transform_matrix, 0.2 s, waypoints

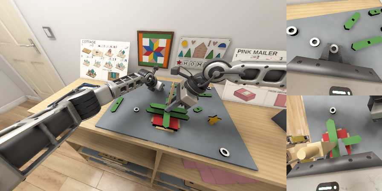R 418 -105 102, 13 48 -87, 97 -26 0, 25. L 656 -106 29, 50 -50 -70, -71 -71 0, 27. Base. Head 1 39. Camera 126 1 401, 77 1 -63, 1 -100 0
right matrix: 0.224 0.966 0.130 0.418 0.836 -0.259 0.484 -0.105 0.501 0.001 -0.866 0.102; gripper: 0.025
left matrix: 0.499 -0.706 0.503 0.656 -0.495 -0.708 -0.503 -0.106 0.711 0.002 -0.703 0.029; gripper: 0.027
base: 0.000 0.000 0.000
head: 0.012 0.686

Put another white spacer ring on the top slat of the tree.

right matrix: 0.224 0.966 0.129 0.418 0.836 -0.258 0.484 -0.105 0.500 0.000 -0.866 0.101; gripper: 0.042
left matrix: 0.500 -0.705 0.503 0.656 -0.495 -0.709 -0.502 -0.106 0.710 0.002 -0.704 0.029; gripper: 0.000
head: 0.029 0.686
